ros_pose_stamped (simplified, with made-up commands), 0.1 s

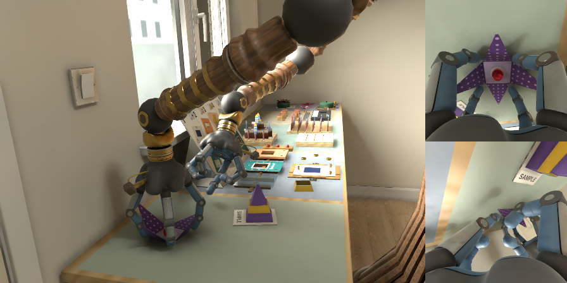R 643 241 54, 17 59 -79, 23 75 62, 15, tips 0 0 179, 34 0 132, 0 34 132, -34 0 132. L 701 427 25, 0 -1 -100, 89 45 -1, 102, tips 0 60 179, 61 2 179, 0 -61 179, -62 -2 179. Base. Camera 355 1177 444, 27 -93 -25, -96 -26 -7
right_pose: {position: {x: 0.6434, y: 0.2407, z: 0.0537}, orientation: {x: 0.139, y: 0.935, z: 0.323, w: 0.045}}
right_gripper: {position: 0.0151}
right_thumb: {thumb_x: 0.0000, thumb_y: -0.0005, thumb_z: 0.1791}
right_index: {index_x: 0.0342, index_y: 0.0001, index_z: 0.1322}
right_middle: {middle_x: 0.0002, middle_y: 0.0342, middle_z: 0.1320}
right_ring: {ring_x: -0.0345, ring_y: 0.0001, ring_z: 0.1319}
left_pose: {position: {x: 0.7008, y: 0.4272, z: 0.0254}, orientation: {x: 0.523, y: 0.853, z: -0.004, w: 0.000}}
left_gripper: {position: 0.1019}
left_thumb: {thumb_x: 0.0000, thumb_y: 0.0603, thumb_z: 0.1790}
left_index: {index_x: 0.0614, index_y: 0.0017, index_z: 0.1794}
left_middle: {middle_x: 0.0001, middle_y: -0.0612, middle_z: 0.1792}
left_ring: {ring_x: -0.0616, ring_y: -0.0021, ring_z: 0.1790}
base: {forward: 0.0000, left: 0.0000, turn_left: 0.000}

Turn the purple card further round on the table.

right_pose: {position: {x: 0.6430, y: 0.2406, z: 0.0540}, orientation: {x: 0.139, y: 0.935, z: 0.324, w: 0.046}}
right_gripper: {position: 0.0152}
right_thumb: {thumb_x: 0.0000, thumb_y: -0.0003, thumb_z: 0.1790}
right_index: {index_x: 0.0344, index_y: 0.0003, index_z: 0.1324}
right_middle: {middle_x: 0.0002, middle_y: 0.0347, middle_z: 0.1315}
right_ring: {ring_x: -0.0346, ring_y: 0.0001, ring_z: 0.1318}
left_pose: {position: {x: 0.7005, y: 0.4269, z: 0.0451}, orientation: {x: 0.523, y: 0.852, z: -0.005, w: 0.000}}
left_gripper: {position: 0.0782}
left_thumb: {thumb_x: 0.0000, thumb_y: 0.0479, thumb_z: 0.1790}
left_index: {index_x: 0.0481, index_y: 0.0003, index_z: 0.1794}
left_middle: {middle_x: 0.0001, middle_y: -0.0478, middle_z: 0.1792}
left_ring: {ring_x: -0.0493, ring_y: 0.0003, ring_z: 0.1790}
base: {forward: 0.0000, left: -0.0001, turn_left: 0.000}
